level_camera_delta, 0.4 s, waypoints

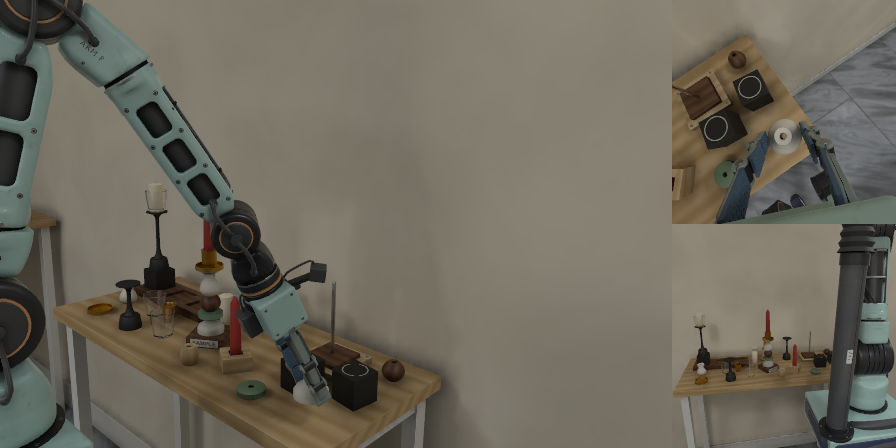R -30 435 812, 37 91 20, 48 0 -87, 55. Base. Camera 517, 1 22 98, 100 -3 0

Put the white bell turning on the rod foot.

R520403616499481500490 B500500500
